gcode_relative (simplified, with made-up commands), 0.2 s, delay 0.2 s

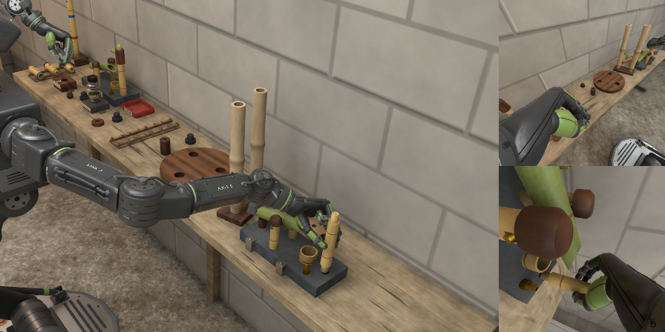R 537 -722 132, 0 -83 -56, 100 1 -2, 21, tips 15 27 124, 24 63 125, 6 64 125, -10 43 56, -22 42 51. L 332 299 313, -18 -48 -86, -94 34 1, 0, tips 15 -41 124, 23 -50 125, 6 -49 125, -10 -42 60, -22 -40 55. Base. Camera -280 -1347 971, 56 64 -53, 77 -64 4

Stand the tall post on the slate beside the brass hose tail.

T1 G91 G1 X-0.3 Y0.6 Z-2.7 A0.0 B0.0 C0.0 S6.0
